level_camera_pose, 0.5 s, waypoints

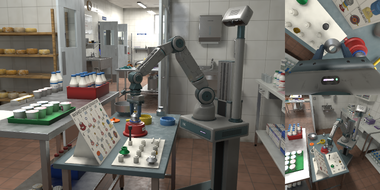R -43 423 1654, 0 100 0, -66 0 75, 57. Base. Camera 609, 0 18 98, 100 0 0
R489606664500600500434500575057 B500500500

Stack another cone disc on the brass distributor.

R488599708500600500434500575053
